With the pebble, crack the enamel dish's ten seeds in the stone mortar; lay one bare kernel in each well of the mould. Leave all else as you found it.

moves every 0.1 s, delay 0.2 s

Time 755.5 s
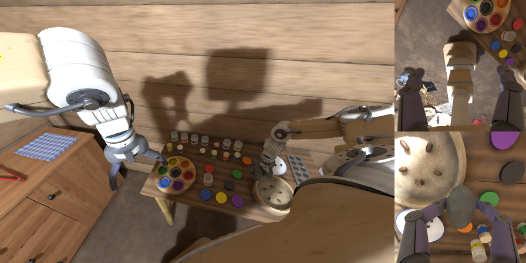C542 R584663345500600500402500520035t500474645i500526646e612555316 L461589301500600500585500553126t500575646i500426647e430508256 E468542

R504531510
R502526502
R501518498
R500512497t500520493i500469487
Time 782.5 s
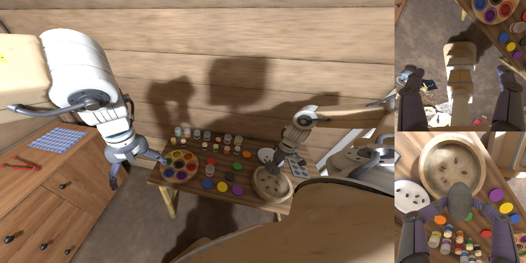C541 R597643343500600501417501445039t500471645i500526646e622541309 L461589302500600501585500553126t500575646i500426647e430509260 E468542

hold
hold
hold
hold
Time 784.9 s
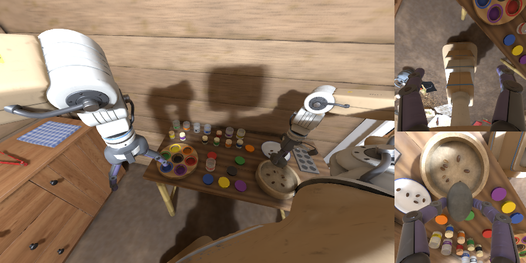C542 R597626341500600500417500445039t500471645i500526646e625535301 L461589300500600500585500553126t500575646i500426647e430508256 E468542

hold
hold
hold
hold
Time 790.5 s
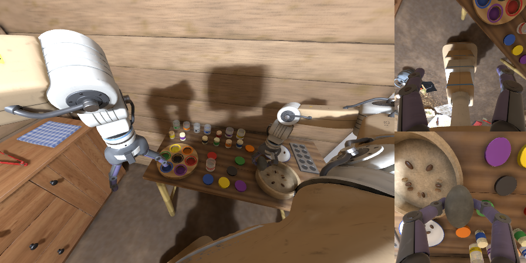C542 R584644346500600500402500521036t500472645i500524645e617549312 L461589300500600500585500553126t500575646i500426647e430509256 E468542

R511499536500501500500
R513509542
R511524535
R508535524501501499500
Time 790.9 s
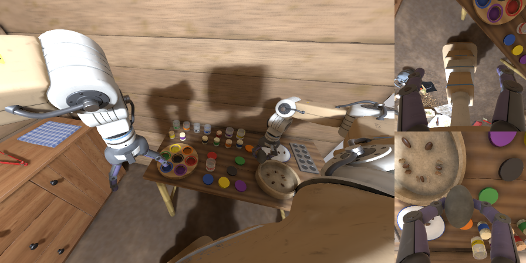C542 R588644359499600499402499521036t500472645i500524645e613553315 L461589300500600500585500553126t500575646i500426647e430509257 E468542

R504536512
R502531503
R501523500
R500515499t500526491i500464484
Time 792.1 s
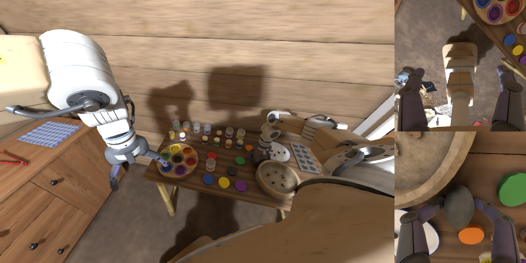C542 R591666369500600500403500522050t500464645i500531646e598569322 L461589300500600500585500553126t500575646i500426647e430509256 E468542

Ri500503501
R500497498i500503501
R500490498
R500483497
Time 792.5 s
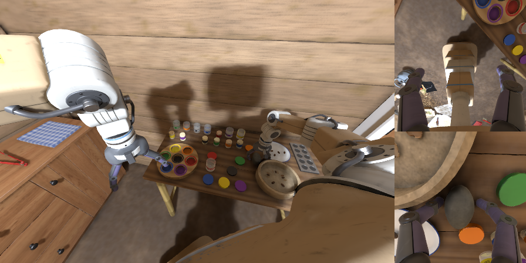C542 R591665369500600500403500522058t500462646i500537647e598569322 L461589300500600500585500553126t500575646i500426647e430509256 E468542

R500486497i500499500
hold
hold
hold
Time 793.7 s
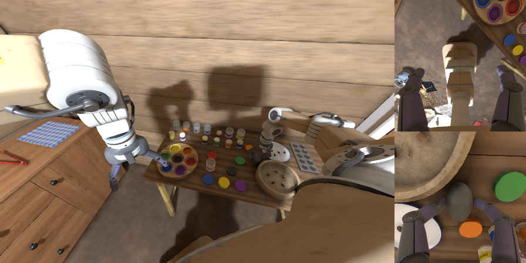C542 R591661369500600500403500522047t500469646i500532647e600567322 L461589300500600500585500553126t500575646i500426647e430509256 E468542

Rt500506498i500491498
Rt500520494i500471490
Rt500533487i500457479
Rt500536484i500453474
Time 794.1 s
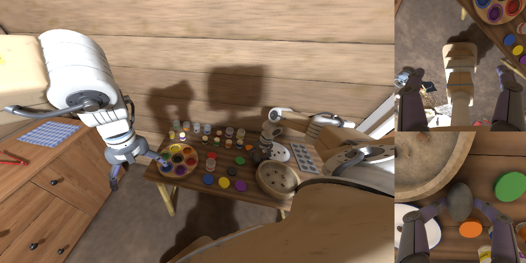C542 R591661369500600500403500522042t500470646i500528647e600567322 L461589300500600500585500553126t500575646i500426647e430509256 E468542

Rt500536483i500452473
Rt500535484i500451473
hold
hold
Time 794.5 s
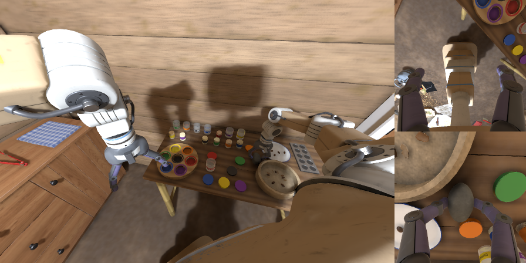C542 R591661369500600500403500522039t500473645i500528646e600567322 L461589300500600500585500553126t500575646i500426647e430508256 E468542

hold
hold
R500496497
hold
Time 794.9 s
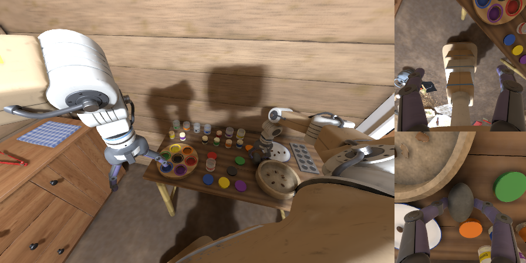C542 R591661369500600500403500522039t500473645i500528646e600567322 L461589300500600500585500553126t500575646i500426647e429508256 E468542

hold
hold
R499495498
R499485498
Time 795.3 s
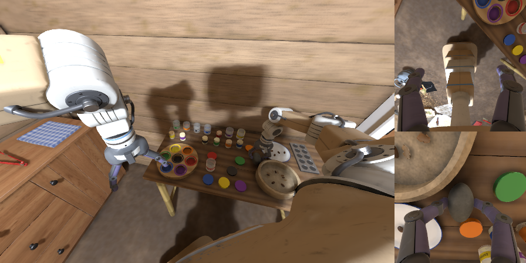C542 R591661368500600500403500522039t500473645i500528646e600567321 L461589300500600500585500553126t500575646i500426647e429508256 E468542

R500473497
R502459493500498500500
R504450488500496500500
R509450477500494500500
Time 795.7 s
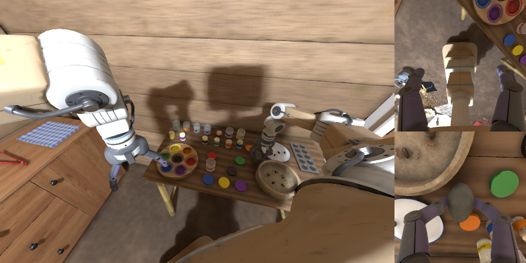C542 R591653368500600500402500522039t500473645i500528646e603564321 L461589300500600500585500553126t500575646i500426647e429508256 E468542

R513457467500492500500
R517464458500491501500
R520472452499491501500e525445469
R520480449499491500500
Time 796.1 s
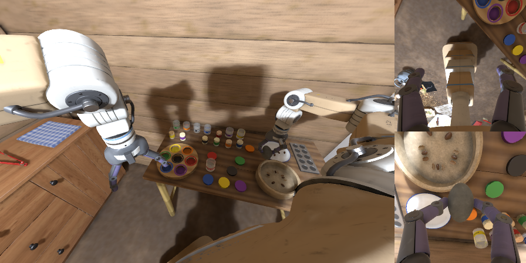C542 R596634358500600501401500512039t500473645i500528646e615549314 L461589300500600500585500553126t500575646i500426647e429508256 E468542

R519487450499492501500
R517492455499494501500
R515494462500495501500
R512496470500496500500
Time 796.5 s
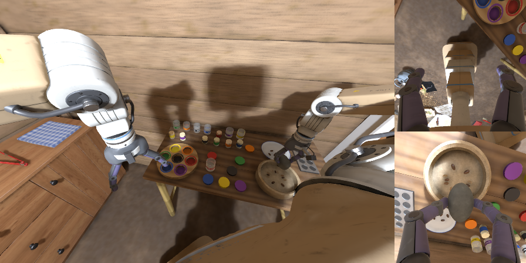C542 R604627337500600500400500500039t500473645i500528646e623525300 L461589300500600500585500553126t500575646i500426647e429509257 E468542

R508497478
R504498488
hold
R500498498
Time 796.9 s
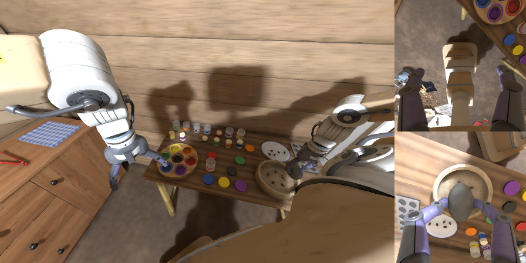C542 R609627326500600500400500495039t500473645i500528646e624516291 L461589300500600500585500553126t500575646i500426647e429509257 E468542

hold
hold
hold
hold
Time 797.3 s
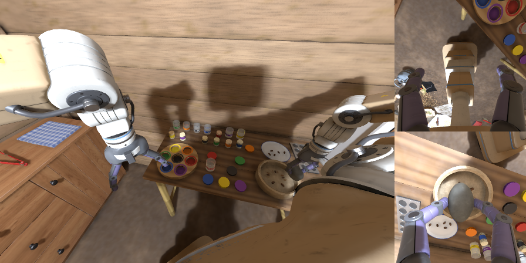C542 R609627326500600500400500495039t500473645i500528646e624516291 L461589300500600500585500553126t500575646i500426647e429509257 E468542

hold
hold
hold
hold
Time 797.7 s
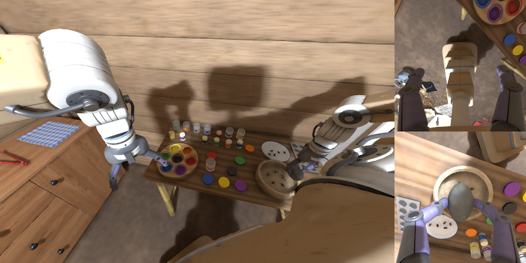C542 R609627326500600500400500495039t500473645i500528646e624516291 L461589300500600500585500553126t500575646i500426647e429509257 E468542

Re497498504
Re494494507
Re493492508
hold
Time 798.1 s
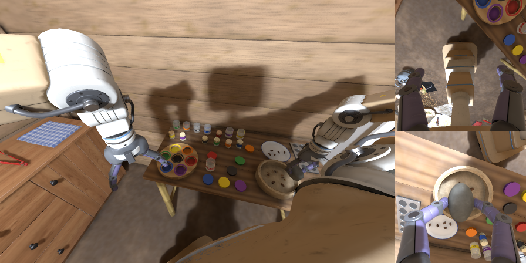C542 R609626326500600500400500495039t500473645i500528646e624515291 L461589300500600500585500553126t500575646i500426647e429508257 E468542

hold
hold
hold
hold
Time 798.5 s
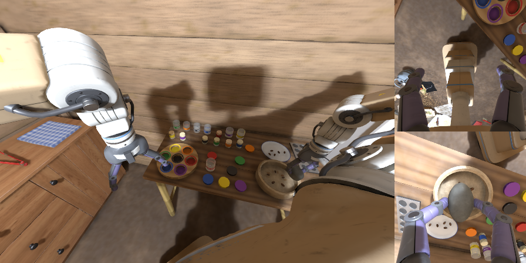C542 R609626326500600500400500495039t500473645i500528646e622513293 L461589300500600500585500553126t500575646i500426647e430508256 E468542

hold
hold
hold
hold
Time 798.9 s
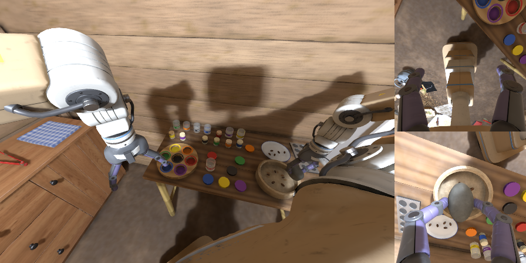C542 R609626326500600500400500495039t500473645i500528646e622513293 L461589300500600500585500553126t500575646i500426647e429508256 E468542

R500560500
R500619500
R501559498500499500500
R501436498
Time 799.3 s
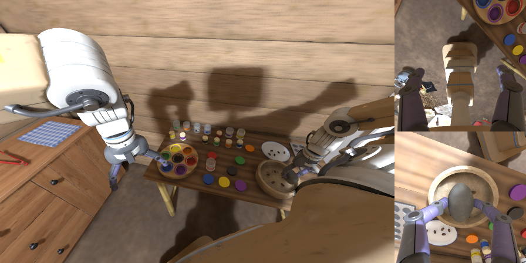C542 R609645327499600500400499495039t500473645i500528646e624520298 L461589301500600500585500553126t500575646i500426647e430508257 E468542

R491400502501502500500t500532486
R475453511500507499500
R465504526500510500500
R462525534499512501500
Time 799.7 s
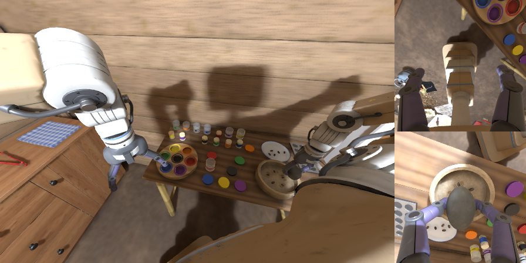C542 R607629328500600501400500497035t500475645i500526645e623517296 L461589300500600500585500553126t500575646i500426647e429508257 E468542

R461526533500512500500
R461523529501511499500
R466517522501509500500
R482506509500505500500
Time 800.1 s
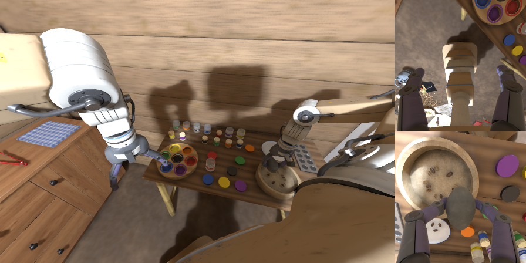C542 R590640341500600500401500514035t500474645i500526645e620535306 L461589300500600500585500553126t500575646i500426647e430508256 E468542

R495499501
R500498499501500500500
hold
hold
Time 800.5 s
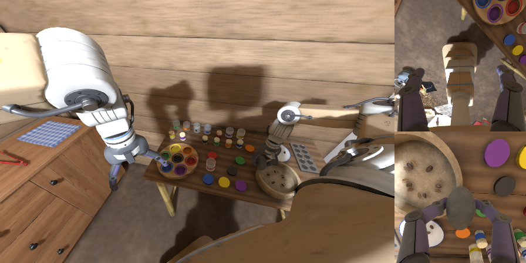C542 R584643346500600499402500521035t500475645i500526645e617549312 L461589300500600500585500553126t500575646i500426647e430508256 E468542

hold
hold
hold
R500498499
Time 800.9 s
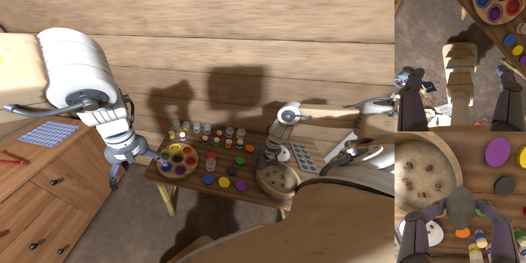C542 R584643346500600500402500521035t500475645i500526645e617549312 L461589300500600500585500553126t500575646i500426647e430508256 E468542

hold
hold
hold
hold
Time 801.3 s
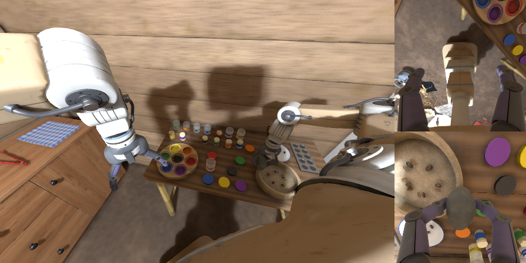C542 R584644346500600500402500521035t500475645i500526645e617549312 L461589300500600500585500553126t500575646i500426647e430508256 E468542

hold
hold
hold
hold
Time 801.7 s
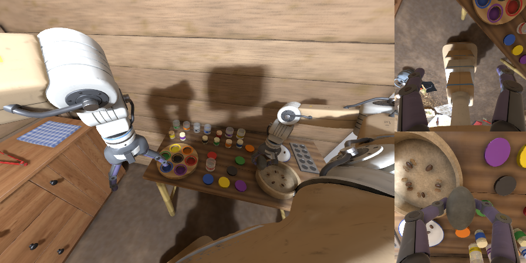C542 R584644346500600500402500520035t500475645i500526645e617549312 L461589300500600500585500553126t500575646i500426647e430508256 E468542

hold
hold
hold
R504494510
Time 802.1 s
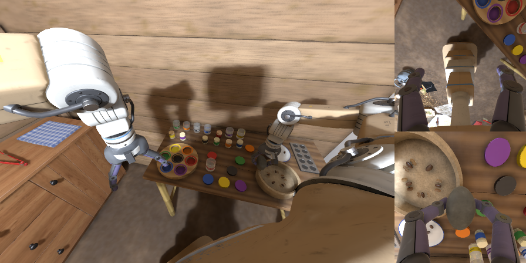C542 R584644346500600500402500520035t500475645i500526645e617549312 L461589300500600500585500553126t500575646i500426647e430508256 E468542

R508492523
R512500535501501500500
R514511540
R511525534500501499500
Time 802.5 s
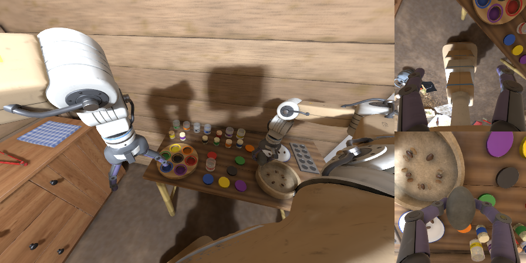C542 R586642354499600500402499521035t500475645i500526645e615550313 L461589300500600500585500553126t500575646i500426647e430508256 E468542

R508535523
R504536512
R502530504
R501522500
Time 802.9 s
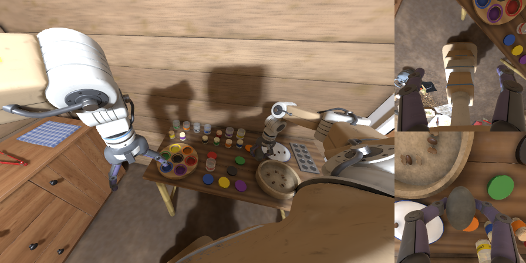C542 R591655367499600499402499522035t500474645i500526645e605562320 L461589300500600500585500553126t500575646i500426647e430508256 E468542

R501515499t500525491i500463483
R500506499t500509498i500486497
Rt500499500i500501500
Rt500497500i500503501
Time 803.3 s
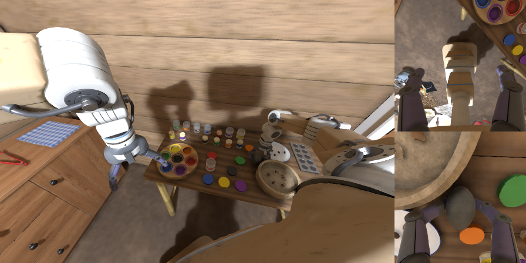C542 R591665368500600499402500522035t500474645i500526645e599569322 L461589300500600500585500553126t500575646i500426647e429508256 E468542

Rt500496499i500505500
Rt500491500i500510500
Rt500491501i500511501
Rt500494501i500511501
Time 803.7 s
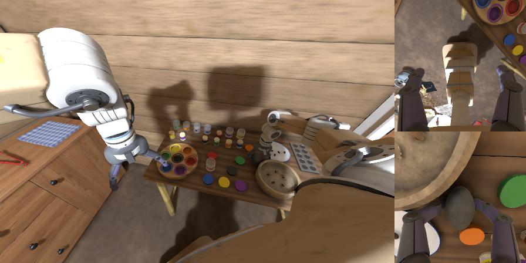C542 R591665368500600500402500522042t500470645i500529646e599569322 L461589300500600500585500553126t500575646i500426647e430508256 E468542

Ri500508501
Ri500507500
R499497498i500505500
R499490499i500503500
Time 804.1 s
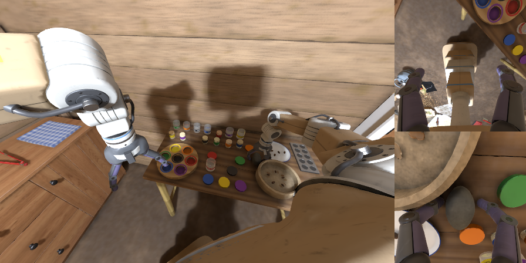C542 R591665368500600500402500522059t500462646i500539646e599569322 L461589300500600500585500553126t500575646i500426647e430508256 E468542

R499483500i500498500
R500486499i500496500
Ri500495500
hold
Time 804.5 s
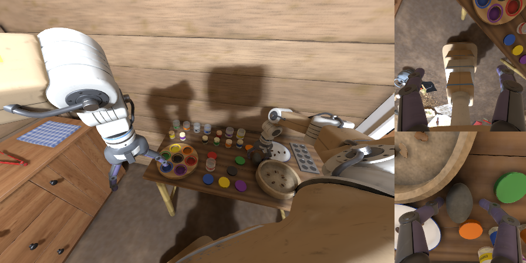C542 R591661369500600500402500522062t500463646i500541646e600567322 L461589300500600500585500553126t500575646i500426647e430508256 E468542

hold
hold
Rt500505500i500495500
hold
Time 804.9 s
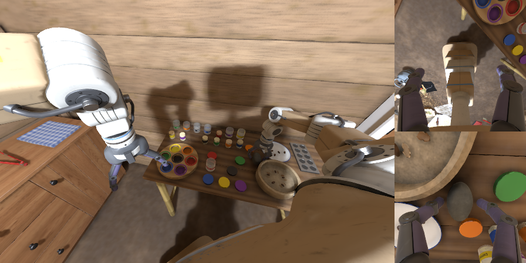C542 R591661369500600500402500522058t500463646i500537646e600567322 L461589300500600500585500553126t500575646i500426647e430508256 E468542

Rt500505500i500495500
Rt500505500i500495500
Rt500505500i500495500
Rt500505500i500495500
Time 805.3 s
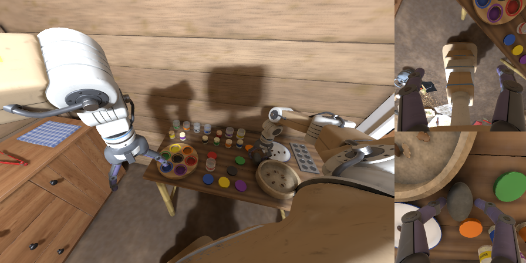C542 R591661369500600500402500522049t500467646i500533646e600567322 L461589300500600500585500553126t500575646i500426647e430508256 E468542

Rt500499500i500495500
Rt500506498i500490498
Rt500520494i500471490
Rt500534486i500456478
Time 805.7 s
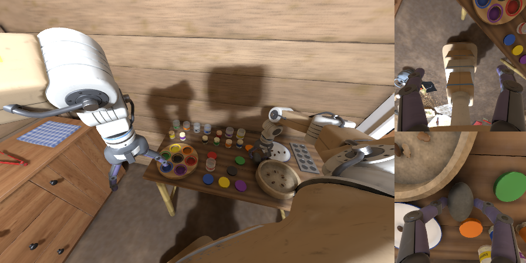C542 R591661369500600500402500522043t500470646i500530647e600567322 L461589300500600500585500553126t500575646i500426647e430508256 E468542

Rt500536484i500453474
Rt500536483i500452473
Rt500535484i500451473
hold
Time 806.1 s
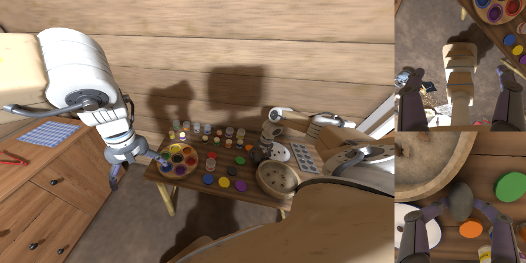C542 R591661369500600500402500522039t500473645i500528646e600567322 L461589300500600500585500553126t500575646i500426647e430508256 E468542

hold
hold
hold
R499496497
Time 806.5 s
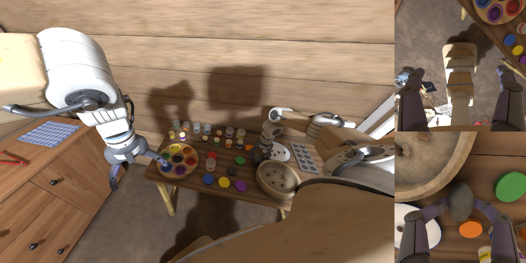C542 R591661369500600500402500522039t500473645i500528646e600567322 L461589300500600500585500553126t500575646i500426647e430508256 E468542

hold
hold
hold
R499484498
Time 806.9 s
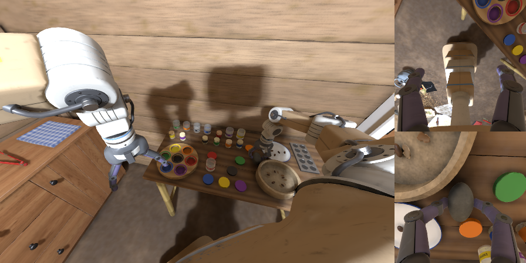C542 R591661368500600500402500522039t500473645i500528646e601566321 L461589300500600500585500553126t500575646i500426647e430508256 E468542

R499468497500501500500
R501454492500503500500
R503444485500505500500e524465490
R505445471500508500500e530456484
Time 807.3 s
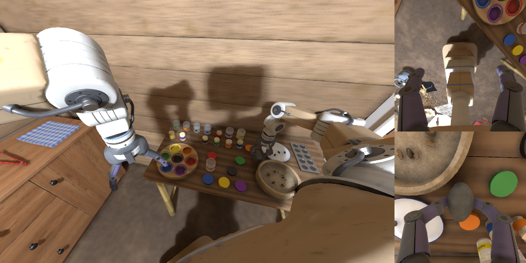C542 R591652368500600500403500523039t500473645i500528646e603563321 L461589300500600500585500553126t500575646i500426647e430508256 E468542

R507453458500509501500
R509466449500509501500
R511475444499509500500
R509485448499508501500
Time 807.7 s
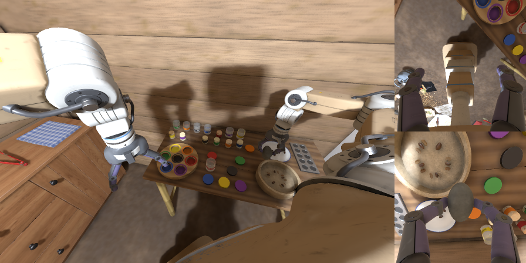C542 R594631355500600501406500534039t500473645i500528646e616546313 L461589300500600500585500553126t500575646i500426647e430508256 E468542

R506492454499506501500
R505496463499504501500
R504497473499503501500
R502497485
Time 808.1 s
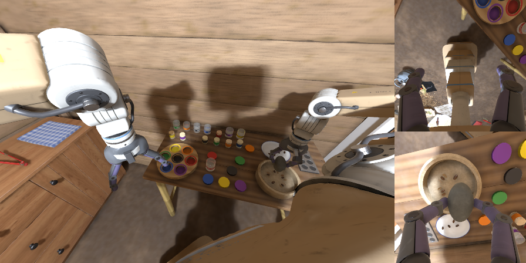C542 R597627334501600501410500544039t500473645i500528646e624527299 L461589300500600500585500553126t500575646i500426647e430508257 E468542

hold
hold
hold
hold
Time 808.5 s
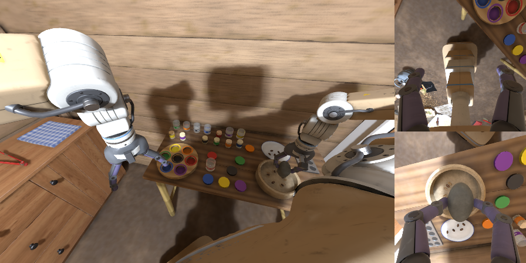C542 R598626329500600500411500545039t500473645i500528646e625523295 L461589300500600500585500553126t500575646i500426647e430508257 E468542

R500498498
R500499499
hold
hold
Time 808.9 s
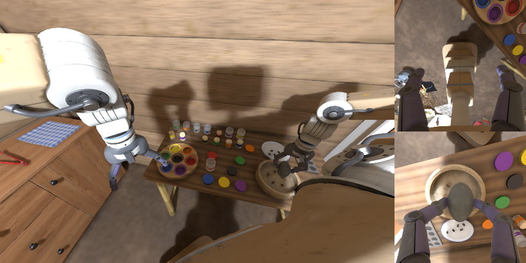C542 R598626329500600500411500545039t500473645i500528646e625523295 L461589300500600500585500553126t500575646i500426647e430508256 E468542

hold
R500498498
hold
hold
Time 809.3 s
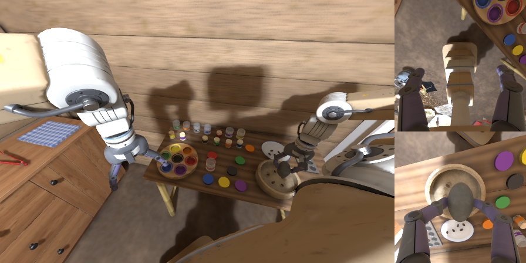C542 R598627329500600500411500545039t500473645i500528646e625523295 L461589300500600500585500553126t500575646i500426647e430508256 E468542

hold
hold
hold
hold
